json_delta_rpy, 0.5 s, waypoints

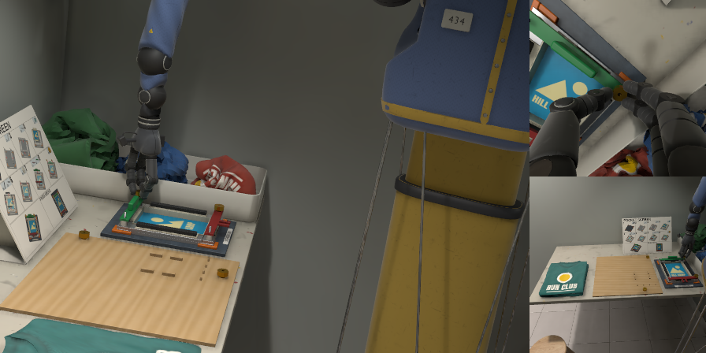R 93 -814 73, 0 0 -100, -59 -81 0, 14, tips 0 -19 176, 15 18 177, -15 17 177. Camera 2032 234 803, -90 -33 -28, -38 91 15

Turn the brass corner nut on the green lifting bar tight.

{"arm": {"position": {"x": 1.1, "y": -2.4, "z": 0.6}, "rotation": {"roll": 0.2, "pitch": 0.1, "yaw": -57.9}, "grip": 0.00, "thumb": {"thumb_x": 0.0, "thumb_y": 10.5, "thumb_z": -3.5}, "index": {"index_x": 0.0, "index_y": -7.0, "index_z": -2.0}, "middle": {"middle_x": 0.0, "middle_y": -7.0, "middle_z": -2.0}}}
